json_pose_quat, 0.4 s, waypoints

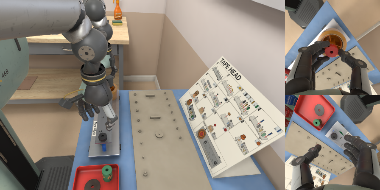R 416 -172 190, 1 0 -100, -70 71 0, 61, tips 0 -40 145, 23 39 146, 0 39 147, -23 39 146. L 421 150 109, 1 -1 -100, 74 67 0, 33, tips 0 23 145, 23 -16 145, 0 -27 147, -23 -14 145. Base. Camera 476 -539 583, 14 77 -63, 99 -12 7
{"right": {"position": [0.416, -0.172, 0.190], "rotation": [0.003, -0.381, 0.925, -0.001], "gripper": 0.061, "thumb": [0.000, -0.040, 0.145], "index": [0.023, 0.039, 0.146], "middle": [0.000, 0.039, 0.147], "ring": [-0.023, 0.039, 0.146]}, "left": {"position": [0.421, 0.150, 0.109], "rotation": [0.006, 0.407, 0.913, -0.002], "gripper": 0.033, "thumb": [0.000, 0.023, 0.145], "index": [0.023, -0.016, 0.145], "middle": [0.000, -0.027, 0.147], "ring": [-0.023, -0.014, 0.145]}, "base": [0.000, 0.000, 0.000]}

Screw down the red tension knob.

{"right": {"position": [0.416, -0.173, 0.190], "middle": [0.000, 0.040, 0.147], "ring": [-0.023, 0.039, 0.147]}, "left": {"position": [0.419, 0.149, 0.109], "rotation": [0.007, 0.786, 0.618, -0.001], "gripper": 0.018, "thumb": [0.000, 0.019, 0.144], "index": [0.023, -0.020, 0.146], "middle": [0.000, -0.019, 0.145], "ring": [-0.023, -0.019, 0.146]}}
